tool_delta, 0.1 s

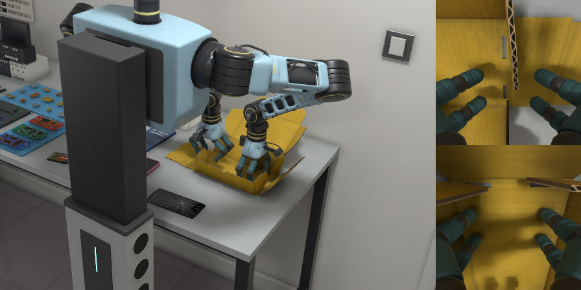R 154 969 1512, 0 100 0, -56 0 -83, 72, tips 18 -44 131, 19 44 131, -19 44 131, -19 -44 131. L 23 958 1602, 4 100 6, -83 0 56, 51, tips 19 34 117, 19 -33 117, -19 -34 117, -19 33 117. Base. Camera 986, 2 50 87, 100 -5 0

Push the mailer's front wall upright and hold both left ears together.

R501500507500500500485t499503501i500496500m500497501r500500499 L501498503500509500505t500503502i500497502m500497502r500503502 B500500500
